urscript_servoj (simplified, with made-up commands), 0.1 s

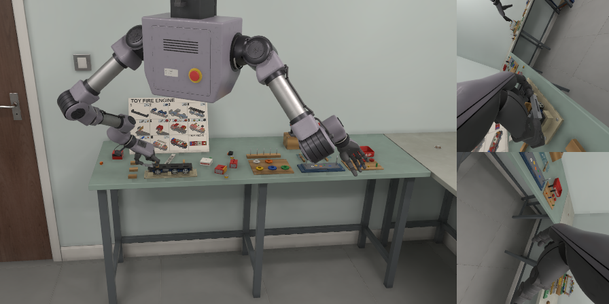R joints -26 41 110 0 -66 6, 321 -551 192, -23 -61 -76, 95 2 -30, 96, tips 15 -12 123, 26 105 124, 5 106 125, -16 106 122, -40 102 103. L joints -39 40 107 80 -34 -100, 252 363 70, 39 7 -92, -30 95 -5, 28, tips 15 -17 109, 24 -76 110, 5 -44 67, -11 -40 60, -27 -38 54. Torso joints 646. Base. Camera -1339 -679 934, 85 35 -39, 38 -92 2
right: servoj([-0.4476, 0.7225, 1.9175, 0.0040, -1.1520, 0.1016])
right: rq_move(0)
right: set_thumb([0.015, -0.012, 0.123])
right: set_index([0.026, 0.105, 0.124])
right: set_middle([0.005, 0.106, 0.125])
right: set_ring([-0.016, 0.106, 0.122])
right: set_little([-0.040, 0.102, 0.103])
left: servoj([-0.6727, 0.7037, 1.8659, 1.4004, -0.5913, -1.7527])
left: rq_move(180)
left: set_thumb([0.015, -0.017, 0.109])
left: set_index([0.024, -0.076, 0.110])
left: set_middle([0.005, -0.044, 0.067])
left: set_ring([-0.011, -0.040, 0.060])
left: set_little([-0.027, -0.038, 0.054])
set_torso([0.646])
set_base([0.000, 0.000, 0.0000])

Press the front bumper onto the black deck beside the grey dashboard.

right: servoj([-0.4478, 0.7224, 1.9176, 0.0019, -1.1522, 0.1015])
left: servoj([-0.6703, 0.9212, 1.6871, 1.8971, -0.6546, -2.1791])
left: rq_move(220)
left: set_thumb([0.016, -0.023, 0.107])
left: set_index([0.024, -0.069, 0.108])
left: set_middle([0.005, -0.044, 0.065])
left: set_ring([-0.011, -0.041, 0.058])
left: set_little([-0.027, -0.038, 0.053])
set_base([0.000, 0.000, -0.0001])
